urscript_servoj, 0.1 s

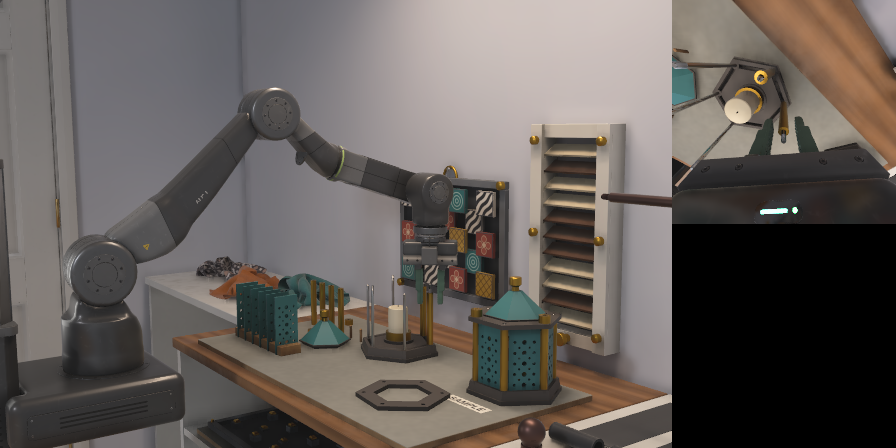R joints 7 57 51 0 72 -56, 707 -149 955, 0 0 -100, 75 -66 0, 30. Torso joints 484. Base. Camera -364 -1486 1325, 53 84 -12, 85 -53 -1
servoj([0.1274, 0.9941, 0.8965, -0.0021, 1.2523, -0.9780])
rq_move(185)
set_torso([0.484])
set_base([0.000, 0.000, 0.0000])

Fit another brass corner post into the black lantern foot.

servoj([0.1274, 0.9732, 0.8830, -0.0021, 1.2861, -0.9780])
